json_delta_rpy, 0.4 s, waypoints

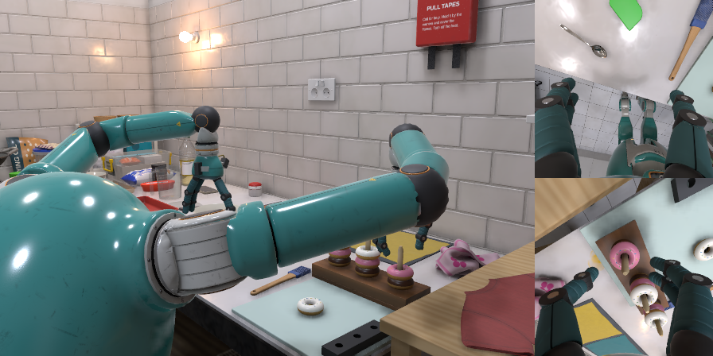R 615 -336 902, 1 1 -100, -77 64 0, 71, tips 0 -45 146, 12 44 146, -12 44 146. L 509 134 940, 0 0 -100, 0 -100 0, 126, tips 0 75 145, 12 -74 147, -12 -74 147. Base. Camera -360 -654 1246, 81 56 -19, 57 -82 -2

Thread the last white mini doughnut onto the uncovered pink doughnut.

{"right": {"position": {"x": -1.9, "y": 1.0, "z": 20.5}, "rotation": {"roll": -0.1, "pitch": 0.1, "yaw": 0.0}, "thumb": {"thumb_x": 0.0, "thumb_y": -0.3, "thumb_z": 0.0}, "index": {"index_x": 0.0, "index_y": 0.4, "index_z": 0.0}, "middle": {"middle_x": 0.0, "middle_y": 0.4, "middle_z": 0.0}}}
